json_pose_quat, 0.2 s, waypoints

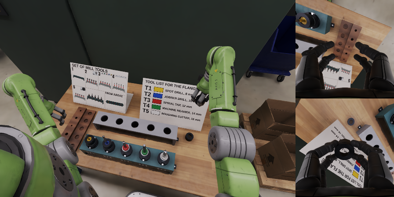R 599 -150 311, 0 0 -100, -76 64 0, 28, tips 19 -22 146, 18 21 146, -18 22 145, -18 -23 146. L 356 545 256, -1 0 -100, -29 96 0, 50, tips 18 33 147, 18 -33 146, -18 -33 147, -18 33 147. Base. Camera 109 18 886, 60 13 -79, 21 -98 0
{"right": {"position": [0.599, -0.150, 0.311], "rotation": [0.002, 0.422, -0.907, -0.001], "gripper": 0.028, "thumb": [0.019, -0.022, 0.146], "index": [0.018, 0.021, 0.146], "middle": [-0.018, 0.022, 0.145], "ring": [-0.018, -0.023, 0.146]}, "left": {"position": [0.356, 0.545, 0.256], "rotation": [0.004, 0.148, -0.989, 0.001], "gripper": 0.050, "thumb": [0.018, 0.033, 0.147], "index": [0.018, -0.033, 0.146], "middle": [-0.018, -0.033, 0.147], "ring": [-0.018, 0.033, 0.147]}, "base": [0.000, 0.000, 0.000]}

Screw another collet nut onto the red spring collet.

{"right": {"position": [0.571, -0.115, 0.307], "rotation": [0.000, 0.569, -0.823, -0.001], "gripper": 0.013, "thumb": [0.018, -0.002, 0.137], "index": [0.019, -0.009, 0.133], "middle": [-0.017, -0.009, 0.131], "ring": [-0.017, 0.009, 0.131]}, "left": {"position": [0.355, 0.545, 0.256], "rotation": [0.003, 0.148, -0.989, 0.001], "index": [0.018, -0.034, 0.146]}}
